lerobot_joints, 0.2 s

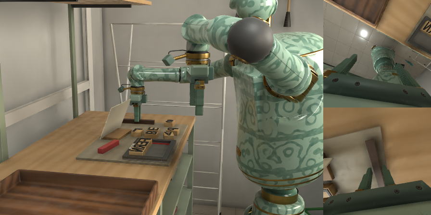R joints 59 63 -45 72 107 -111 51, 508 -525 36, 0 0 -100, -21 -98 0, 28. L joints 133 51 -97 135 -97 108 -133, 333 185 254, 0 0 -100, 0 -100 0, 110. Torso joints 278. Camera 485 1246 494, -5 -97 -22, -100 5 0
{"right_j1.pos": 59.3, "right_j2.pos": 62.6, "right_j3.pos": -45.4, "right_j4.pos": 72.1, "right_j5.pos": 107.4, "right_j6.pos": -111.4, "right_j7.pos": 50.7, "right_grip.pos": 26, "left_j1.pos": 133.2, "left_j2.pos": 51.2, "left_j3.pos": -97.3, "left_j4.pos": 134.7, "left_j5.pos": -96.7, "left_j6.pos": 108.1, "left_j7.pos": -132.6, "left_grip.pos": 100, "t1.pos": 278.2}

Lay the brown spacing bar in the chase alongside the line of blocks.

{"right_j1.pos": 59.2, "right_j2.pos": 62.7, "right_j3.pos": -45.4, "right_j4.pos": 72.2, "right_j5.pos": 107.4, "right_j6.pos": -111.3, "right_j7.pos": 50.8, "right_grip.pos": 13, "left_j1.pos": 133.2, "left_j2.pos": 51.2, "left_j3.pos": -97.3, "left_j4.pos": 134.7, "left_j5.pos": -96.7, "left_j6.pos": 108.1, "left_j7.pos": -132.6, "left_grip.pos": 100, "t1.pos": 278.3}
